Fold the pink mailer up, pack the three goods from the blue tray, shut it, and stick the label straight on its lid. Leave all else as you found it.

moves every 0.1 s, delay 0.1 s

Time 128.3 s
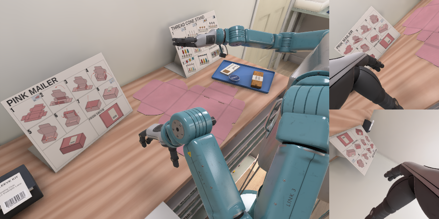C541 R520605478424532556436477427096t515488623i521606624m504606625e639610488 L496632351500600500574500433096t515512623i521394624m504394625e544620281

R534546527470517476500e512520491
R535538525472516480500e511521489
R535532519475513483500e510520488
R536529513477511485500e510519488
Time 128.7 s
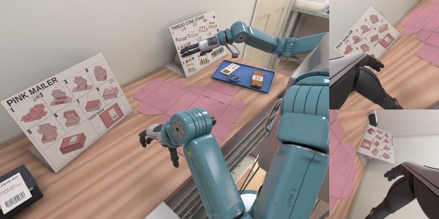C541 R535625489455576547414477455096t515488623i521606624m504606625e645619484 L496632351500600500574500433096t515512623i521394624m504394625e544620281

R536527508478509486500e510517488
R535524505480507487500e510515489
R533520502482505488500e509513490
R530516500484504490500e507511491
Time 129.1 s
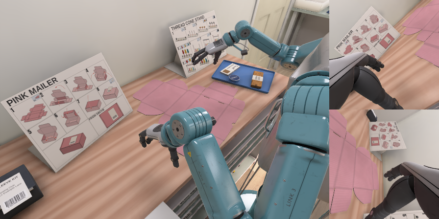C541 R552637492476594524405483472096t515488623i521606624m504606625e649625479 L496632351500600500574500433096t515512623i521394624m504394625e544621281

R524509499486503492500e504508493
R517503498488503494500e499506494
R511499498490502496500e496504495
R507497498492502497500e496503497
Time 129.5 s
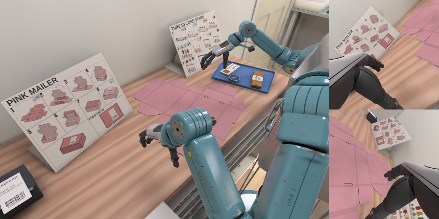C541 R561640490487599506403488478096t515488623i521606624m504606625e650628477 L496632351500600500574500433096t515512623i521394624m504394625e544620281

R504497499495501498500e496502498
R502497500497501499500
hold
R500500500
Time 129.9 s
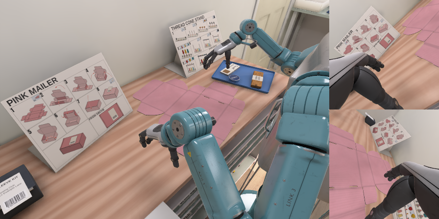C541 R563639490490599498402489481096t515488623i521606624m504606625e649629476 L496632351500600500574500433096t515512623i521394624m504394625e544620281

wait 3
Li499500500m500507500
Li497500500m500533494
Li495500500m501555473
Li495500500m502550457
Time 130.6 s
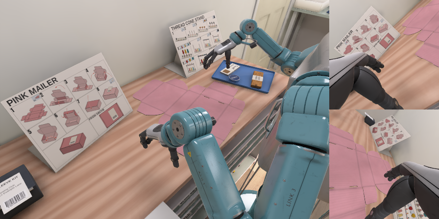C541 R563639490490599498402490481096t515488623i521606624m504606625e649629476 L496632351500600500574500433096t515512623i520394624m504406625e544620281

Lm502527461
hold
Lm500503492
Lm500501494
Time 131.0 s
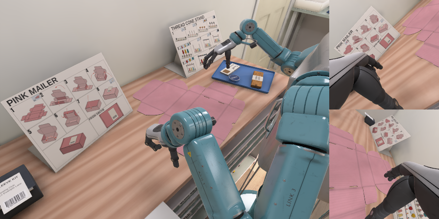C541 R563639490490599498402490481096t515488623i521606624m504606625e649629476 L496632351500600500574500433072t515512623i515395624m506456580e544620281

Lm500500496
hold
hold
Rm500499500
Ri498500500m500485500
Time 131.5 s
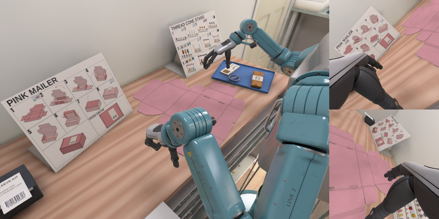C541 R563639490490599498402490481096t515488623i521606624m504606625e649629476 L496632351500600500574500433072t515512623i515395624m506456575e544620281

Ri496500500m500453485
Ri495500500m501445465
Rm502459453
Ri498500500m502483465
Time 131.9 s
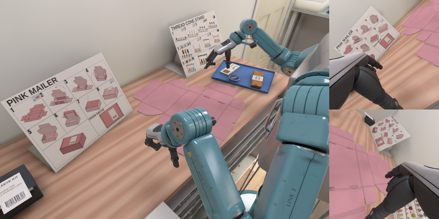C541 R563639490490599498402490481073t515488623i516605624m505548592e649629476 L496632351500600500574500433072t515512623i515395624m506456575e544620281

hold
Rm501499494
hold
hold
hold
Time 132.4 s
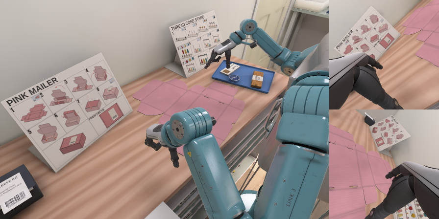C541 R563639490490599498402490481072t515488623i516606624m507544574e649629476 L496632351500600500574500433072t515512623i515395624m506456575e544620281

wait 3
R498504502t500502501i500498501 L500506512500503500500t500498501i500508502
R495509504t500507501i500493501 L500512526501506501500t500493502i500513502
R491514506t500512501i500489501 L500517538502509501500t500488501i500516497
R489517507t500513501i500488500 L500521545502512501500t500488501i500512494
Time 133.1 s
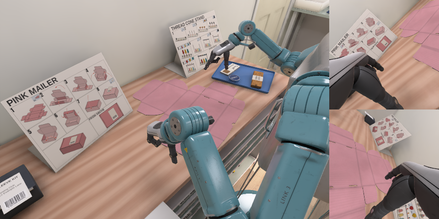C541 R561643491490599498402490481062t515493624i516598625m507544574e648629475 L496636361500600501568501427059t515506624i515408625m506456574e540620283

R489518507t500510501i500487492 L500523548502513501500t500490500i500510487
R489518508t500505499i500486485 L500523549502512501500i501510486e480509527
R489518508t500501497i500489484 L500522549503512501500t500498497i500503492e484516533
R489518507t500505493i500497492 L500522550503513501500t500495493i500503495e488519536
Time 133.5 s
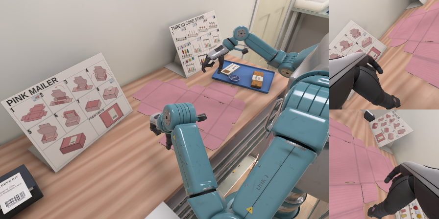C541 R556650494490599498402490481042t515504625i516579611m507544574e644630474 L495646381499600503554503416042t515496624i516422610m506456574e530623294

R489518508t500510485i500498496 L500523549503513501500t501490485
R489517508t500511484 L500523550503513501500t501489484
R489517507t500507495i500497498 L500523550503513501500t501492497i501504499m500500499
R489517507t500505503i501492498m500500498 L500522549503512502500t499504503i500500499m500500499
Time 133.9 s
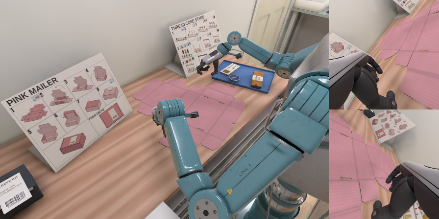C541 R552657497490599498402490481030t516515610i516577607m507544574e641630474 L495655400499600506539506408030t516485610i516423608m506456574e527628307

R490517507t500500497i500501500m499500500 L500521546502511502500t500500497i500499500m501500500
R491515507t500501497i500499500 L500519543502511501500t499497496i500503499m500500499
R493512506t500499494i499504501m500500501 L500516536502509501500t499500496i500499500m500500501
R494510504501499500500 L500512527502507501500t499501500i500501500
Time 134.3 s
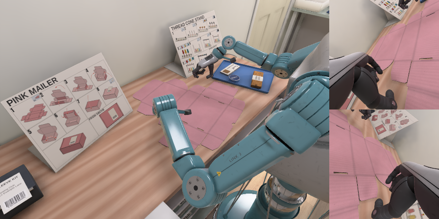C541 R548665500490599498402490481027t516517609i516575607m506544574e636629473 L495664420498600509522509403028t516483609i516425607m506456574e525632327

Rt500499498 L500506514t500500498i499498501m500500501
Ri500501500 L500502504i500499500
Lt501499498
Li500499500
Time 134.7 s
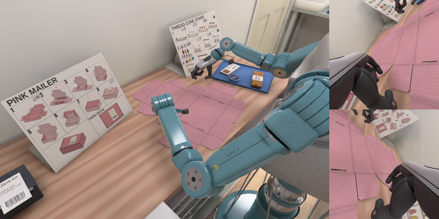C541 R547666501490599498402490480029t516517607i516577607m506544574e635629473 L495666424498599510519510402029t516483607i516423607m506456575e525633330

R500502500 L500501500
R500508499 L501508501
R500515498 L502515501
R500519498 L502519501
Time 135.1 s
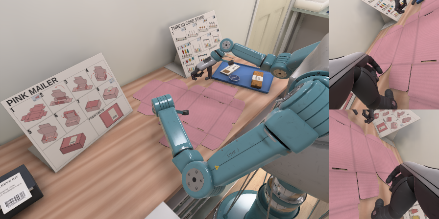C541 R547669500490599498402490480029t516517607i516577607m506544574e635629472 L495669424498599510519510402029t516483607i516423608m506456575e526634330

R499520498 L501519500
R499516498 L501516500
R500511498 L501511500
R501506499 L501506500
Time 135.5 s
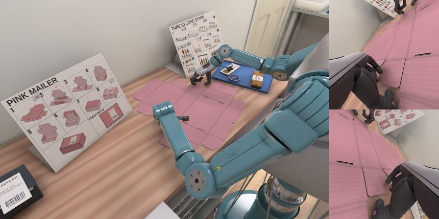C541 R547676500490599498402490480029t516517607i516577607m506544574e634631470 L496676424498599510519510402029t516483607i516423608m506456575e528635330

R500502500
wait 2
R500501500 L500501501
R500502500 L500503501
R500503500
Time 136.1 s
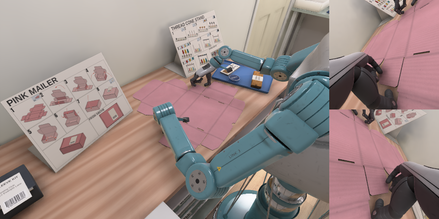C541 R547677500490599499402490480029t516517607i516577607m506544574e634631470 L496677424498599510519510402029t516483607i516423608m506456575e528635330

hold
Lt500501500
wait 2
R498502497 L502502503
R496502494 L504502506
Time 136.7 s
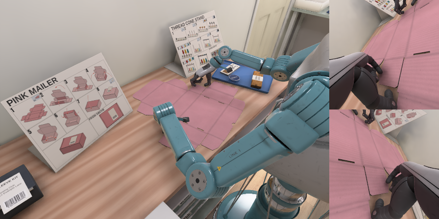C541 R546677499490599499402490481029t516517607i516577607m506544574e634631470 L496677425498599510519510402029t516484607i516423608m506456575e528635331

R495502493 L505502507
R496501493500501500500 L504502505
R501499492502502499500 L503500502498502501500
R505497488503503498500t502500500 L502498499496503503500t501499499
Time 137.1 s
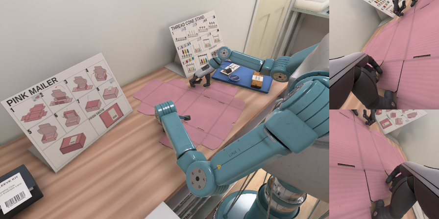C541 R546676497491600500402491482029t514516607i516577607m506544574e635632469 L497677426497600509518509402030t514485607i516423608m506456575e528636332

R509497483502504498500t503501500 L502497496497504503500t502499499
R512498480501506499500t504501500 L502497494499505501500
R514500479500506500500t504501499 L502499494500506499500t503499499
R513500480500506500500t504502499 L503500495500506499500
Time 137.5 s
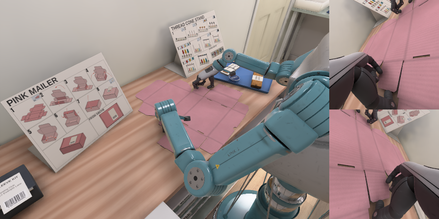C541 R550676491493600504401494488030t514515608i516577607m506544574e640635466 L497676424495600506512506401030t514484607i516423608m506456575e527634331

R511500483499505500500t504502499 L503500496500505500500t504499499
R508500486499504500500t504502499 L503499497501504500500
R503499491500503500500 L502499500500502500500t504499499
R499498494501501499500t504502498 L503498502498500501500
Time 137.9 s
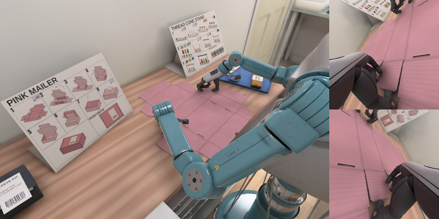C541 R555675486493600504400494494029t515516607i516577607m506544574e648639462 L498676422495600506505506400029t515484607i516423608m506456575e525633329

R497495495503500497500 L504495503496500503500
R496491495505500495500t505502498 L505491504495500504500
R495487493 L506487506t504498499
R493485492499500501500 L507484507501500500500
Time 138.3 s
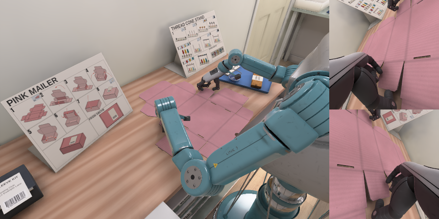C541 R555672485499599510400499494028t515517607i516577607m506544574e646638463 L498672422491600500504500400029t515484607i516423608m506456575e524632331

R491483490496500504500 L509482509504500497500
R489482487494501505500 L510482511506499494500t505498499
R487483484493501506500 L513483514507499493500t505498499
R485486482494500505500t505501499 L516486517506500494500
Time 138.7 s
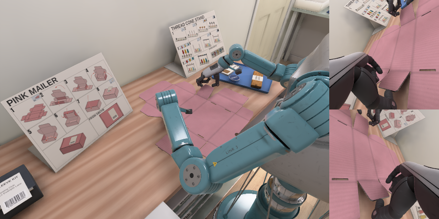C541 R552665482493600505400494494028t515517606i516577607m506544574e645638464 L501665425495600506505506400029t515484607i516423608m506456575e523632331

R482491480496500503500t505500499 L519490520
R480495478 L520495522
R480500478t503497500 L520500522t503501500
R481504478 L519504520t501502500
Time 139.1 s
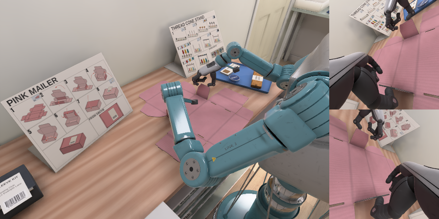C541 R544659473490599500401490494026t519520605i516577607m506544574e638638461 L509659434499600510505510401026t519481606i516423608m506456575e525632339

R483508480t501496501 L518508519
R486511482t500495501e494500496 L516511516t499503501
R493512491t499496500e501499501 L508514508t498504501
R500515500t498498500 L500516500t498503500
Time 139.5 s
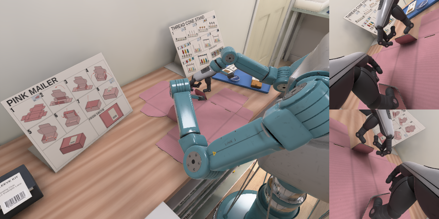C541 R538662467490599500401490494029t520516607i516577607m506544574e634638459 L515662441499600510505510401028t519483606i516423608m506456575e527634344

R500521501t498499499 L500521499t498502500
R497525497t498499499 L503524503t498501500
R496525495t498499499 L504524504
R497521496t498499499 L503521503
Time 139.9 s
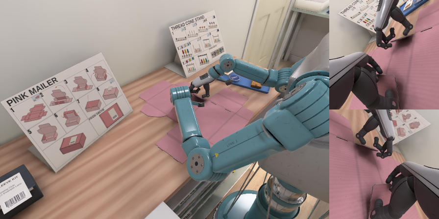C541 R538672466490599500401490494030t517516607i516578608m506544574e635640457 L516672441500599510505510401030t516484607i516422608m506456575e530636343

R499513499 L501514502
R500506501t499500500 Lt500499500i500502500m500500499
Rt499500499 Lt500496499i500504499m500500497
Lt500495499i500505499
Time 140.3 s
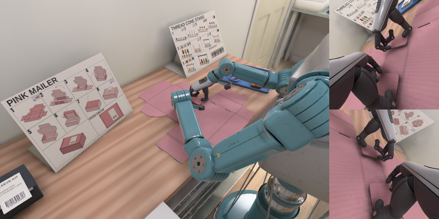C541 R537675465490599500401490495029t516516607i516577607m506544574e635640456 L516675442499600510505510401030t516484607i516422608m506456574e531637344

Lt501495499m500500497
Lm500500497
R500501501 L499500499t501500500i500503499m500500497
R500486505t500499500 L496485499t500501501i500502500m500500497
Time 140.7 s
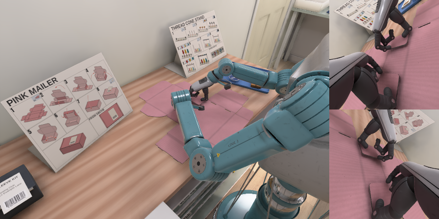C541 R537675465490599500401490495029t515517607i516577607m506544574e636640456 L516675442499599510505510401025t517479606i516423608m506456569e531637344

R500469509 L492468499t499502501i500501500m500500499
R500456513t501500500 L489455500t499504501i500498501m500500506
R500454517 L485454501i500498500m500500506
R496463528 L473464503
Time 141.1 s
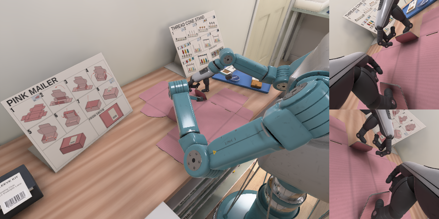C541 R537661469489599500401489495029t516516607i516577607m506544574e634638460 L512661442499599510505510401027t516482607i516424608m506457572e527634345

R493477539 L461478506
R490492546 L453492507
R488502550 L450502508
R489511549 L451512507
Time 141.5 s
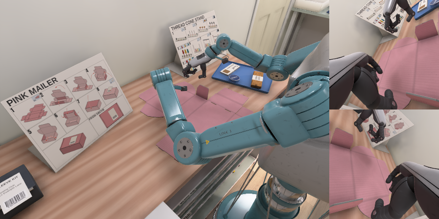C541 R534653486490599500401490494029t516517607i516577607m506544574e628629468 L495653444500600510505510401029t516484607i516423607m506456574e520626350

R491519545 L454519506
R495530534 L465530503
R498539524 L477539500
R500539515 L486540498
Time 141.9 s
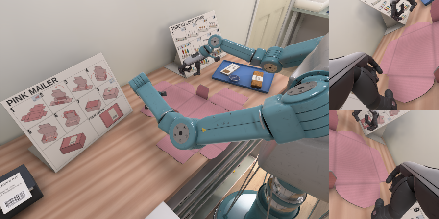C541 R530665505490599499401490494029t516517607i516577607m506544574e620621472 L477665446500600510505510401029t516484607i516423607m506456574e518619360

R501533509 L491533498
R502524505 L495524498
R501516502 L497516499
R497508498 L501508503
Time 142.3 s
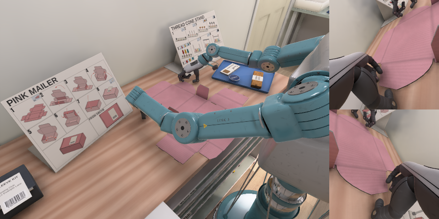C541 R531676507489599500401489494029t516517607i516577607m506544574e617620471 L474677445500599510505510401029t516484607i516423607m506456574e519618364

R494503495 L505502506
R494502494 L506502506
R495501494 L506502505t501500500
R497498496502500497500 L504499504498500502500
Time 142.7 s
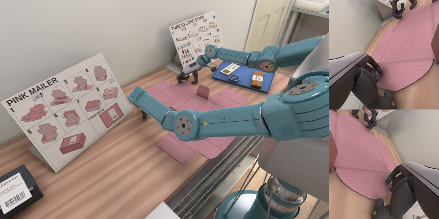C541 R529677506490599500401490495029t515516607i516577607m506544574e615619470 L476677447499600510505510401030t514484607i516423607m506456574e520618365

R498495497505500495500 L503496503495500505500
R497492497507500494500 L503492503493500506500
R497490496506500495500 L504490503494500505500t503499499
R495487495 L505488505
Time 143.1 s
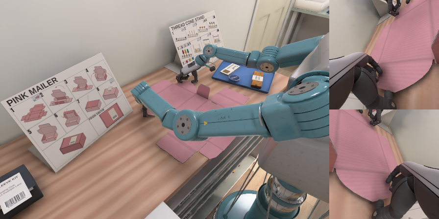C541 R529675505497600508400497494030t514516607i516577607m506544574e615619470 L476675447492600502504502400030t514484607i516423607m506456574e520618365

R494486493500501500500t503501499 L506486506501499500500
R492483491496501503500t504502499 L508483508504499497500t504498498
R491482489494500506500 L509482509506500494500
R489483487493500506500t505503498 L512483513506500494500t505498498
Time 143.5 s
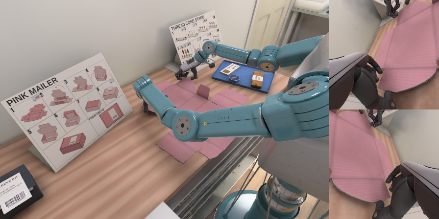C541 R527668504496600507400496494030t513515607i516577607m506544574e615619470 L478669449493600504504504400030t514484607i516423607m506456574e519618364

R486486484494500505500t506503498 L514485516505500495500t505498499
R483489481 L518489519503500496500
R481495480498501501500t505501499 L519494520t504499499
R482500480 L519500520
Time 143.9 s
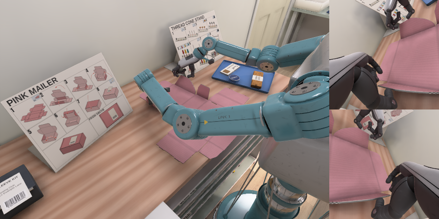C541 R521661497490599500401490494026t517519606i516577607m506544574e614619470 L483661455499599510504510401027t517482606i516423607m506456574e519617366

R483503480t502498500 L518504519t502501500
R484507482500500500500t501497501 L517507517t501502500
R486509484 L514509514t500503500
R493511491t500496501 L508511508t499503501
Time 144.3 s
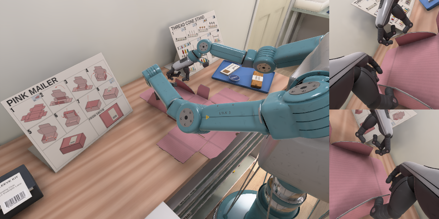C541 R514662490490599500401490495026t519519606i516577607m506544574e609618466 L490662463500599510504510401026t519481606i516423607m506456574e522617371

R499514497t499497501 L503514502t499504501
R499520498t498498500 L502520501t498503500
R496523496 L504524503t498502500
R496524496t498499500 L504525504
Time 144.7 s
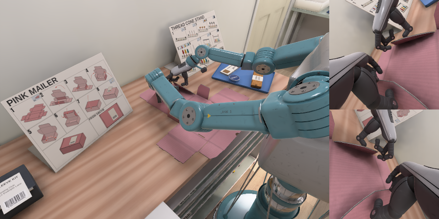C541 R513668488490599500401490495029t517516607i516577607m506544574e607618463 L492668465500600510505510401030t517484607i516423607m506456574e525617373

R497521497 L503521504
R498514498 L502513502
L500506501
hold
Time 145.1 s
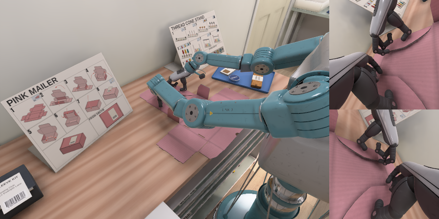C541 R512675486490599500401490495030t516516607i516577607m506544574e604617461 L493675466500599510505510401030t516484607i516423607m506456574e527617377

Rt500500499
Lt500500499
hold
R500501500 L500501499
R504491499 L502491496
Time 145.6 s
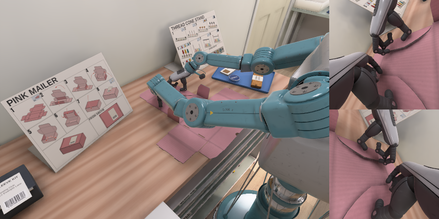C541 R512675486490599500401490495029t516516607i516577607m506544574e604617461 L493675466500600510505510401029t516483607i516423607m506456574e527617377

R509479498 L504479492
R513469497 L506469489
R514465496 L506465488t500501500
R513466496 L505466489
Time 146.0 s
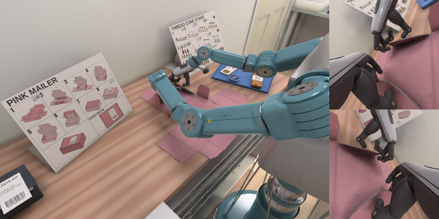C541 R517663485489599500401489495029t516517607i516577607m506544574e612622464 L495663462499599510505510401029t516483607i516423607m506456574e524621368

R511469497e512500512 L505469489500499500500
R510475498t501500500e511496514 L504474491
R508481498e508496511 L503481493t500499500
R504490499 L501490497
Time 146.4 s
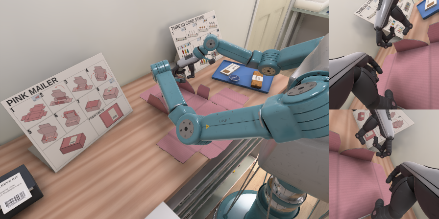C541 R521652484489599500401490495029t516517607i516577607m506544574e617622469 L497652458499599510506510401029t516484607i516423607m506456574e522621364

L500497499
hold
L500500500
B499500500
B490498500
